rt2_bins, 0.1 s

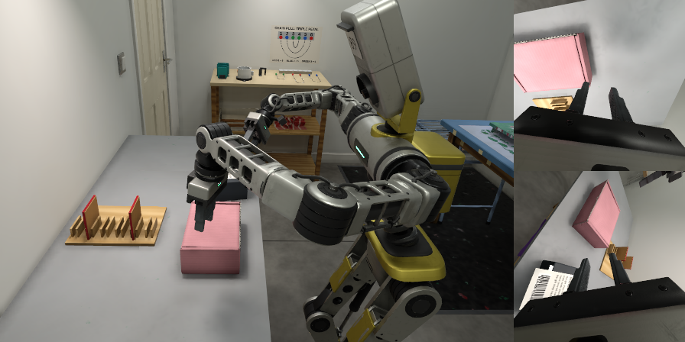R 401 -258 191, 44 70 -56, 34 44 83, 36. L 504 155 196, 13 -5 -99, 36 93 0, 37. Base. Camera 438 903 698, -6 -89 -45, -100 5 4

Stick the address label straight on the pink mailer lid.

0 115 110 128 142 124 123 179 133 136 130 129 136 148 177 128 128 128
